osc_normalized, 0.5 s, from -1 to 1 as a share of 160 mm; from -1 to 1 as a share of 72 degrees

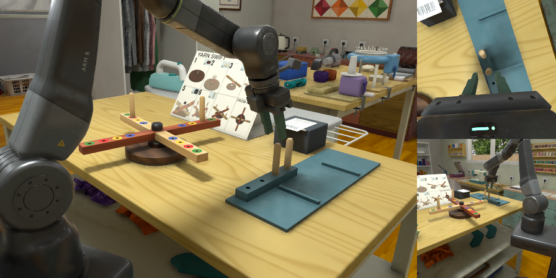R 519 -307 1128, 27 -19 -94, -59 -81 -1, 39. Base. Camera -309 -486 1399, 87 37 -33, 40 -92 2

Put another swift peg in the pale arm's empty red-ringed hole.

[-0.016, -0.048, -0.039, 0.000, 0.000, 0.000, 0.29, 0.000, 0.000, 0.000]
